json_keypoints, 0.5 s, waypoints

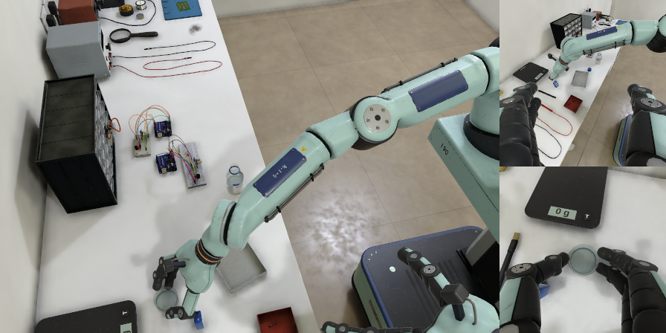R 939 6 30, 58 8 -81, 14 -99 0, 47, tips 0 -35 176, 15 35 178, -15 34 178. L 597 206 338, 41 -72 -57, -86 -51 3, 152, tips 0 92 177, 15 -91 178, -15 -91 178. Camera 840 404 962, -14 -61 -78, -97 23 0
{"right": {"points": [869.1, -4.1, 127.4, 934.4, 38.7, 30.4, 943.6, -27.5, 30.4], "thumb": [0.0, -34.8, 176.1], "index": [15.2, 34.8, 177.9], "middle": [-15.2, 34.3, 177.7]}, "left": {"points": [547.9, 291.9, 406.0, 522.6, 161.8, 340.9, 670.6, 249.9, 335.3], "thumb": [0.0, 92.1, 176.6], "index": [15.2, -90.6, 178.0], "middle": [-15.2, -90.6, 178.0]}}

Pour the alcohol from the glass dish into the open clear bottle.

{"right": {"points": [865.2, -13.5, 180.6, 930.3, 24.4, 83.7, 939.3, -26.6, 83.7], "thumb": [0.0, -23.6, 173.4], "index": [15.2, 25.5, 176.0], "middle": [-15.2, 25.2, 175.8]}, "left": {"points": [547.8, 291.8, 406.2, 522.6, 161.6, 341.0, 670.5, 249.8, 335.4]}}
